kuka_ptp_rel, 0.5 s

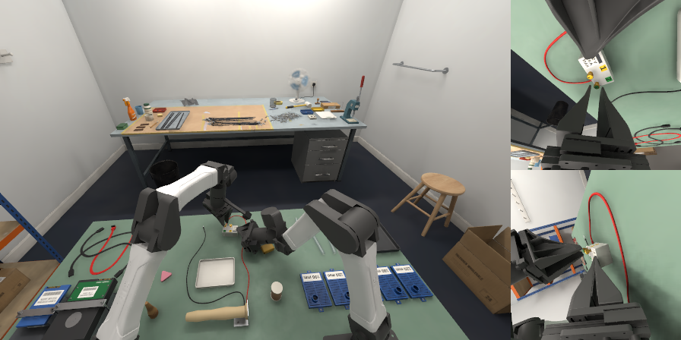R joints 32 26 133 -39 57 -108, 447 15 31, 32 86 -41, -13 -39 -91, 0. L joints 28 47 54 76 100 75, 466 69 49, 13 13 -98, -73 68 -1, 17. Camera -72 -7 664, 82 -7 -56, -8 -100 0

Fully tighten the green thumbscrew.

L: PTP_REL {A1 0.00, A2 0.77, A3 1.01, A4 -0.80, A5 -0.21, A6 0.75}
L: GRIP(10.4)
